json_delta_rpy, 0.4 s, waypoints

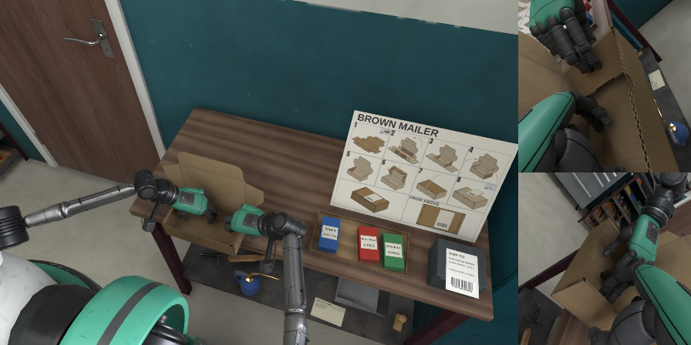R 440 -178 828, 28 17 -95, -1 99 17, 41, tips 15 23 124, 24 80 125, 7 78 125, -10 40 66, -21 39 60. L 454 -32 799, 18 3 -98, -28 96 -2, 52, tips 16 -9 125, 24 -77 125, 7 -76 126, -10 -40 66, -21 -39 59. Base. Camera -8 -387 1737, 58 21 -79, 33 -95 -1

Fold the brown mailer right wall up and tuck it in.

{"right": {"position": {"x": 5.9, "y": 4.0, "z": -10.1}, "rotation": {"roll": -7.2, "pitch": -5.7, "yaw": -0.6}, "grip": 0.38, "thumb": {"thumb_x": 0.1, "thumb_y": 4.6, "thumb_z": 0.0}, "index": {"index_x": 0.7, "index_y": 0.2, "index_z": 0.0}, "middle": {"middle_x": -0.9, "middle_y": 0.1, "middle_z": 0.0}, "ring": {"ring_x": 0.0, "ring_y": 0.0, "ring_z": 0.1}, "little": {"little_x": 0.2, "little_y": 0.1, "little_z": 0.0}}, "left": {"position": {"x": -0.7, "y": 4.0, "z": -15.4}, "rotation": {"roll": 0.2, "pitch": 0.4, "yaw": -0.2}, "grip": 0.38, "thumb": {"thumb_x": 1.0, "thumb_y": -13.1, "thumb_z": 0.0}, "index": {"index_x": 0.2, "index_y": 2.7, "index_z": 0.6}, "middle": {"middle_x": 0.0, "middle_y": -0.2, "middle_z": 0.0}, "ring": {"ring_x": 0.0, "ring_y": -0.1, "ring_z": 0.0}, "little": {"little_x": 0.2, "little_y": -0.1, "little_z": 0.0}}, "base": {"forward": 0.2, "left": 0.0, "turn_left": 0.0}}
